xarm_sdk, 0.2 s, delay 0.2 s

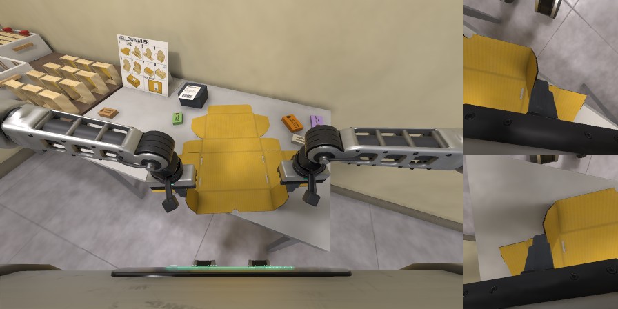R 312 -182 89, 0 -1 -100, -5 100 -1, 0. L 298 148 87, 0 0 -100, -5 100 0, 0. Base. Head 0 54. Camera 112 0 540, 58 0 -81, 0 -100 0
right.set_servo_cartesian([311.9, -181.8, 88.8, -179.7, 0.2, -177.1])
right.set_gripper_position(0)
left.set_servo_cartesian([297.8, 148.1, 86.9, 179.8, -0.1, -177.3])
left.set_gripper_position(0)
base.move(0.0, 0.0, 0.0)
head.move(-0.1, 54.3)

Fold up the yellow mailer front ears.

right.set_servo_cartesian([310.4, -150.7, 81.3, -180.0, 0.2, -177.1])
left.set_servo_cartesian([299.7, 118.5, 81.3, 179.8, -0.1, -177.3])
base.move(-0.1, 0.1, 0.0)
